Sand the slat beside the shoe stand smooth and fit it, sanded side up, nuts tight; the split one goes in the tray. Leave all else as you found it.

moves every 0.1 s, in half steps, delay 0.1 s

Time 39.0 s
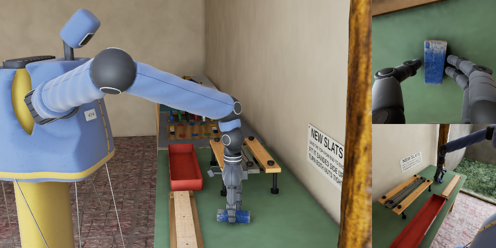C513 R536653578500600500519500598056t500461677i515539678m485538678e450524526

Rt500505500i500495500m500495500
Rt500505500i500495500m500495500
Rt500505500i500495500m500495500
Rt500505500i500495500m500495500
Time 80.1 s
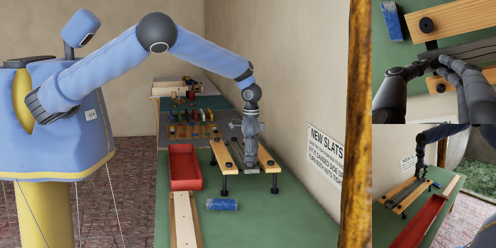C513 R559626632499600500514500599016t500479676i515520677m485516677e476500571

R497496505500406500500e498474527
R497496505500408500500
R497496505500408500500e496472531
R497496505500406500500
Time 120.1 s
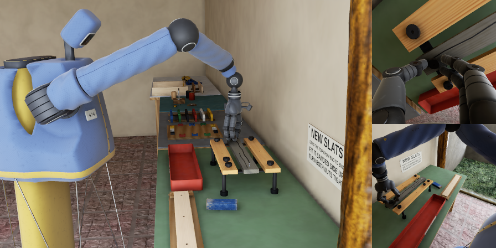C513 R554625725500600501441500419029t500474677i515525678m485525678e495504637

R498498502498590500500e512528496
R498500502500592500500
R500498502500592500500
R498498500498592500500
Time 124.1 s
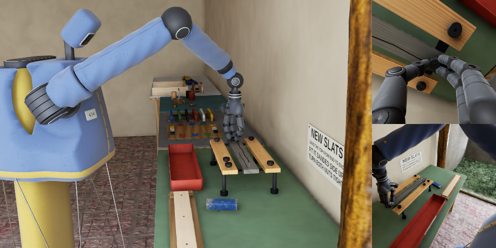C513 R554626725500600500446500584016t500480676i515519678m485516678e489494644

R496498503500406500500
R496498503500406500500
R496498503500408500500
R496498503502408500500e477476536
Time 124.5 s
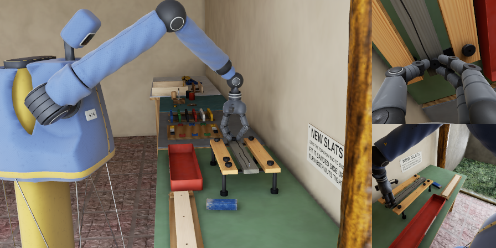C513 R554626725500600500405500532016t500479676i515519678m485516678e484487651

R496498503502408500500e480482531
R496498501500408500500e495498511
R496498501500410500500e504504501
R496500501502412500500e504504499
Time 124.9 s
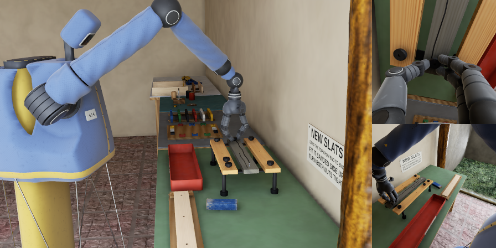C513 R554626726500600500406499467016t500479676i515519678m485516678e479483657

R496498501502412498500e502504500
R496498501502410498500e506508497
R496500501500410500500e506506499
R496498501500412500500e506506499
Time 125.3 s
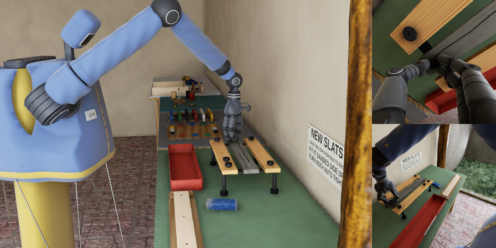C513 R554625726500600500444500417016t500479676i515519678m485516678e479482657

R496498501500412500500e501502504
R496500499500410500500e502504500
R496498499500410500500e507508495
R496500499502412500500e505506495
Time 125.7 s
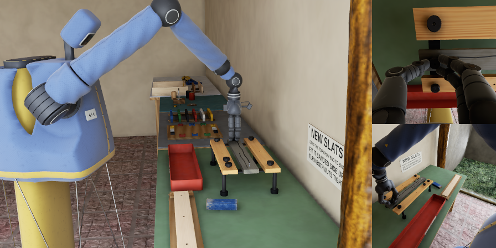C513 R553626725500600500505500400016t500479676i515519678m485516678e479482657

R496500499502412500500i500489496e504506497
R496498499500410500500t500506498i500495499m500496499e500504502
R498500500500410500500t500499500i500501500m500501500e503504504
R498500500500430500500t500498500i500502500m500502500
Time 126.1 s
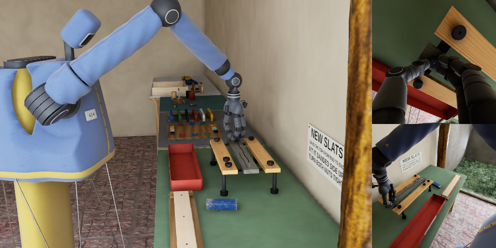C513 R553625725500600500564500423016t500479677i515519678m485516678e479482656

R496500501500464500500t500497500i500503500m500503500e506506497
Rt500496500i500503500m500504500
Rt500496500i500504500m500508500
Rt500498500i500504500m500508500
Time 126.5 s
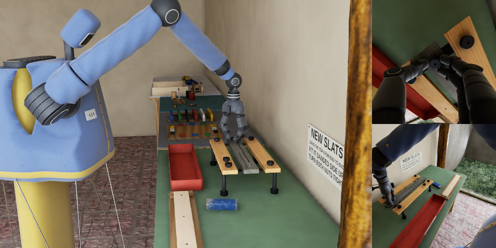C513 R553626725500600500580500440024t500475677i515522678m485520678e479482656

Rt500499500i500504500m500505500
Ri500504500
R500496500500520500500i500502500e523524475
R504492501500556500500i500499500m500499500e550558438
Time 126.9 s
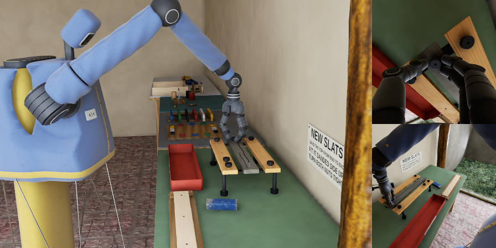C513 R553626725500600500579500439030t500474677i515527678m485526678e479482656

R506492499500584500500e565584420
R502496498500592500500e552576440
R498496498498594500500
R496496503498594500500
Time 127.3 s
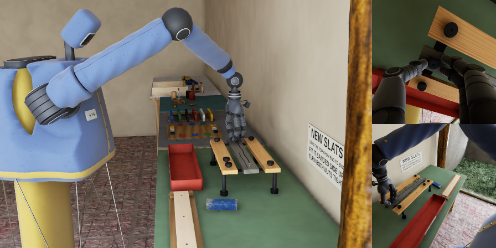C513 R554625725500600501533501406029t500474677i515525678m485525678e489494643

R498496502498594500500
R498498502498592500500
R500500502500592500500
R498500502500590500500e515528492
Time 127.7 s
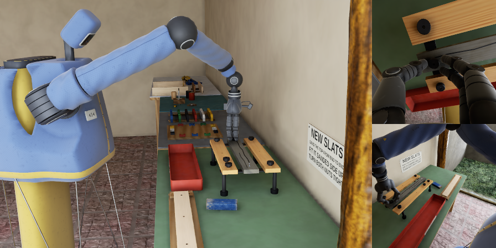C513 R554625725500600500467500406029t500473677i515525678m485525678e494502638

R498498500500590500500
R498496502498590500500
R500498500498592500500
R498498500500594500500e515536492
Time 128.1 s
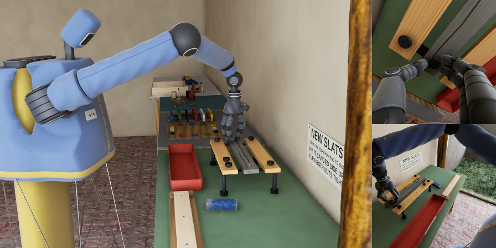C513 R554625725500600500416500445029t500473677i515525678m485525678e497508635

R498498500500592500500
R498498500500590502500
R498498500498590502500e505512503
R498498500498588500500e501502506
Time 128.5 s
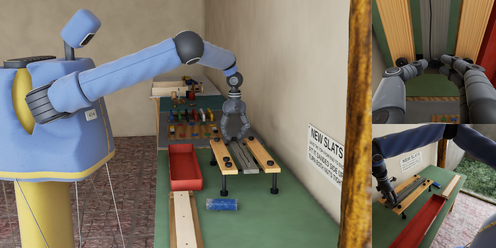C513 R554625725500600501400500508029t500473677i515525678m485525678e499515633

R498496502498588500500e501502504
R496498501500590500500e502506502
R498498500500590500500e502506500
R498498500500588500500e504510499
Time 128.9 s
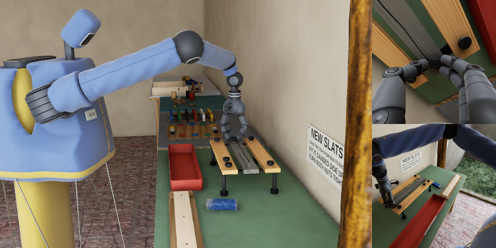C513 R554625725500600500425500566029t500473677i515525678m485525678e499515633

R498498500500588500500e504510499
R498498500500588500500e501500504
R498498500500588500500e502506502
R498498500500590500500e501502504
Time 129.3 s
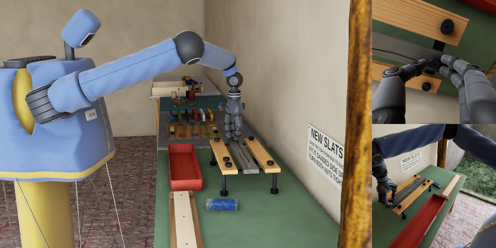C513 R554625725500600500479500598029t500473677i515525678m485525678e499515633

R498500500500590502500e503506504
R498498502500588500500e504510501
R496498503500588500500e501500504
R496498501500590500500
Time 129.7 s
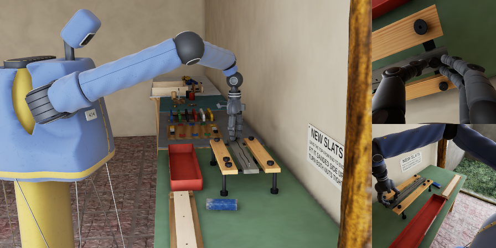C513 R554625725500600500542500591029t500473677i515525678m485525678e500516632

R496498501500590500500t500501500i500499500e506514497
R496502501500590502500t500505500i500495500m500495500e508520499
R496500501500590502500
R496500501500570500500t500505500i500495500m500495500
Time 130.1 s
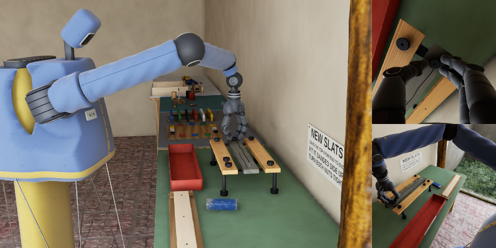C513 R554625725500600500588500547025t500476677i515523678m485523678e500517632

R498498500500534500500t500501500i500495500m500495500
Ri500495500m500495500
Rt500499500i500501500m500495500
Ri500501500m500495500e499496508
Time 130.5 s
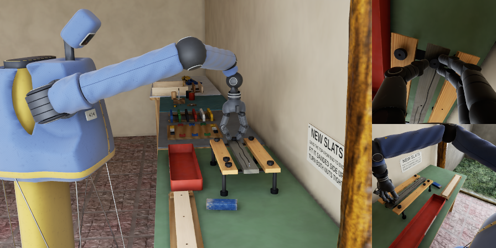C513 R553625724500600501597500525019t500477677i515520679m485517678e501521630

R498498502500476498500t500505498i500496498m500498499e492474513
R498498502500440498500t500511496i500491497m500495497
R498498502500416500500t500514495i500489497m500493497e488466516
R500498502500408500500t500511497i500492498m500494498
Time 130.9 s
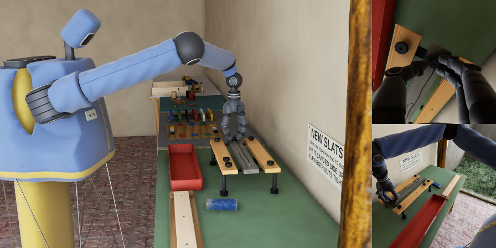C513 R554625725500600500586500550017t500478676i515519678m485516678e500516632

R500496502500406500500t500511496i500491497m500493497
R500496502500406500500t500513496i500490497m500492497e486470518
R498498502500406500500t500514494i500489496
R498498502502406498500t500515494m500491497e483464521
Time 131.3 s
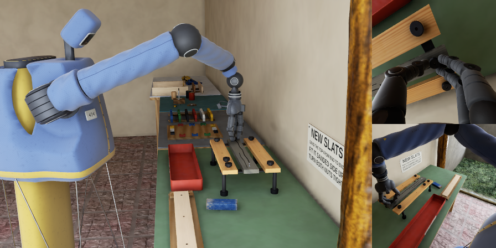C513 R554625724499600500536500593016t500479677i515518678m485515677e497509635

R498498502502406498500
R499496504500406500500
R499498504500406500500e484468529
R499498504500406500500
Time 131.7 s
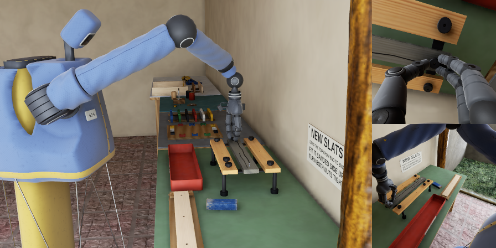C513 R554625725499600500470500595016t500479676i515518678m485515678e493501639

R499498504500406498500
R499498504502406500500e480470529
R497498505502408500500
R496498503500408500500
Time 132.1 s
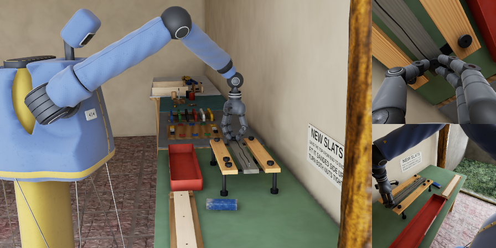C513 R554625725499600500417499556015t500479676i515518678m485515678e488493645

R496498503500408498500
R496498503502406498500e477472534
R496498503502406500500
R496498503500406500500
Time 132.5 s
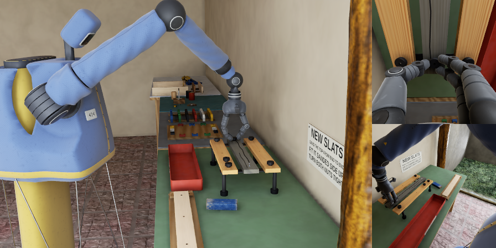C513 R554625725500600500400500492015t500479676i515518678m485515678e483486652

R496498503500408500500e484486527
R496498503502410500500e497498507
R496498501502410500500e507508491
R496500501502410500500e505506495
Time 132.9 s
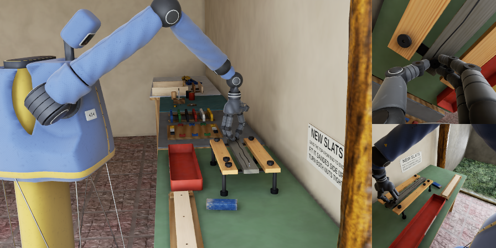C513 R554625726500600500426499433015t500479676i515518678m485515678e479482657

R496500501502412500500e504504497
R496498501500412498500e502502502
R496500501500412498500e504504499
R496500501500412500500e504506499
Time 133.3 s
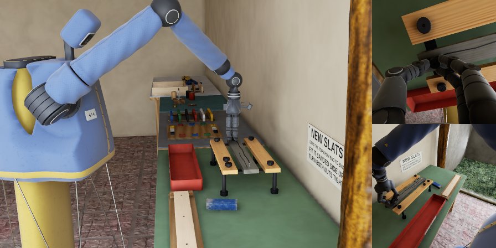C513 R553625726500600499481500402015t500479676i515519678m485515678e479482657

R496498501502410502500t500514495i500487495e505508495
R496500501502412500500e505506495
R496500499502412500500t500509497i500491497m500494498e502502500
R496498501500412500500t500503499i500497499m500498499e506506497
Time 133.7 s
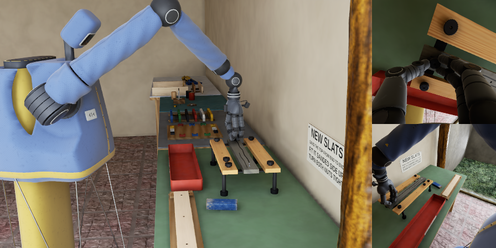C513 R553625725500600500543500410015t500479676i515519678m485515678e479482656

R498500500500416500500t500499500i500501500m500501500
R498500500500446500500t500498500i500502500m500502500e504506499
R498498500500478500500t500497500i500503500m500503500
Rt500495500i500504500m500505500
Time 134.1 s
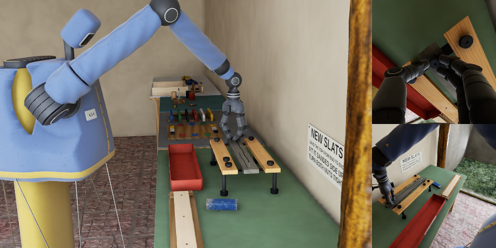C513 R553625725500600500580500440020t500477676i515521678m485517678e478481657

Ri500504500m500509500
R498498502t500498500i500503500m500508500
Ri500501500m500504500
R498498500500508500500e514514486
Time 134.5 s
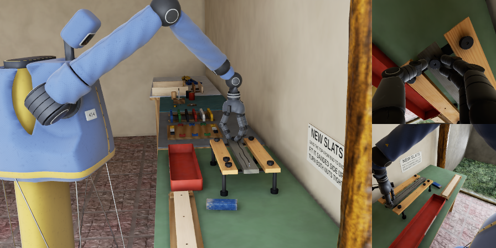C513 R553625725500600500580500440030t500473676i515525678m485525678e479481657

R500496500500538500500e540544452
R502494500500572500500e555566432
R502496498500590500500
R500496500500594500500
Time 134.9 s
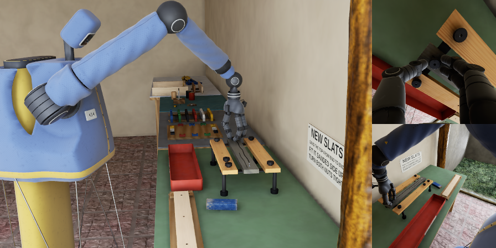C513 R554625725500600500556500417030t500473676i515525678m485525678e485488648

R496496503498594500500
R496498503498592500500
R498498502498592500500
R500500500500592500500
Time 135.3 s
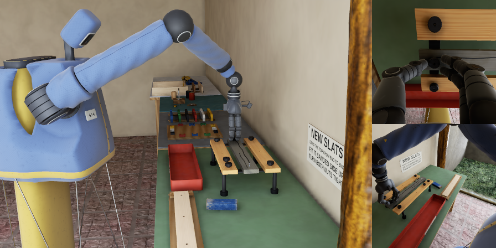C513 R554625725500600500492500400030t500473676i515525678m485525678e490497642

R500500500500594500500
R498498500500594500500
R498498502498592500500e512526496
R498498502498590500500
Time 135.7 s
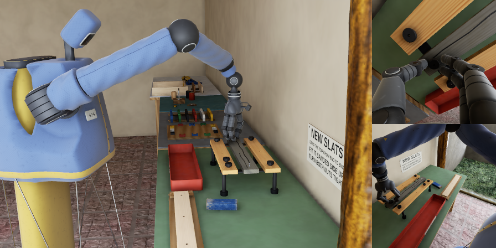C513 R554625725500600500431501427030t500473676i515525678m485525678e495505637

R498498502498590500500
R500498500500592500500e517536490
R500498500500592502500
R498496500500592502500
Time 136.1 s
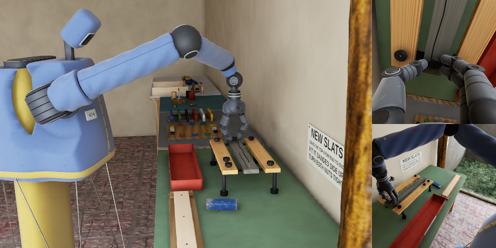C513 R554625725500600500401500485030t500473676i515525678m485525678e497510635

R496500501498592500500
R498498500498590500500e502510502
R498498502500588500500e501502504
R498496500500588500500e502504502
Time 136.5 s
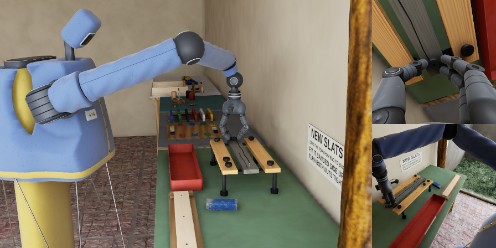C513 R554625725500600500412500548030t500473676i515525678m485525678e499516633

R496498501500590500500e506514501
R498498500498590500500e499498506
R498498500500588500500e501502504
R498496500500590500500e500500502
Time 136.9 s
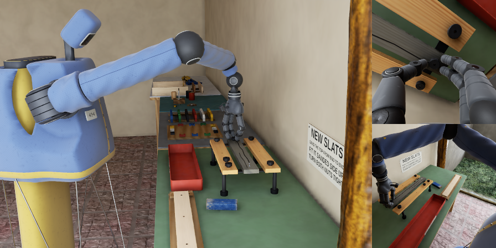C513 R554625725500600500459500591030t500473676i515525678m485525678e499516633

R498498500500590502500e500502502
R498498500500590500500
R496500503500592500500e504510499
R498500500500590500500e502504502
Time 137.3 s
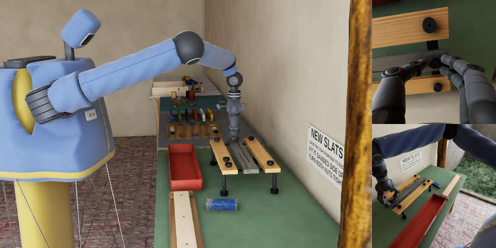C513 R554625725500600500522500598030t500473676i515525678m485525678e499516633

R498496500500590500500
R496498501500590500500e504510499
R496500501500590502500t500505500i500495500m500496500e501502504
R496498503500590502500
